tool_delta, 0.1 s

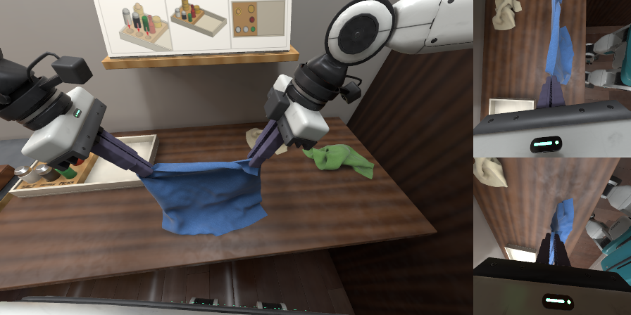R 41 292 253, -38 92 4, 11 9 -99, 10. L -198 294 225, 36 92 12, 27 2 -96, 2. Base. Head 3 49. Camera 1303, 0 75 66, 100 0 0

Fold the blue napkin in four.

R507484518503502498496 L496484518504499500498 B500500500 E500499
